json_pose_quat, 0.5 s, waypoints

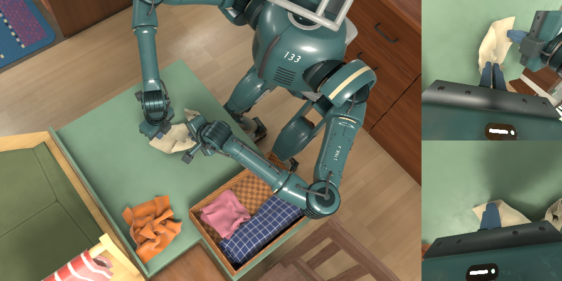R 482 -88 13, 1 0 -100, -97 -26 -1, 0. L 417 12 95, 0 -50 -87, 1 -87 50, 6. Base. Camera 734 437 1212, -28 -31 -91, -79 61 4
{"right": {"position": [0.482, -0.088, 0.013], "rotation": [0.005, -0.793, 0.609, -0.003], "gripper": 0.000}, "left": {"position": [0.417, 0.012, 0.095], "rotation": [0.257, 0.967, 0.005, -0.004], "gripper": 0.006}, "base": [0.000, 0.000, 0.000]}

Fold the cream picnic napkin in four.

{"right": {"position": [0.480, -0.089, 0.006], "rotation": [0.002, -0.794, 0.608, 0.000]}, "left": {"position": [0.412, 0.025, 0.091], "rotation": [0.216, 0.976, 0.006, -0.005], "gripper": 0.007}}
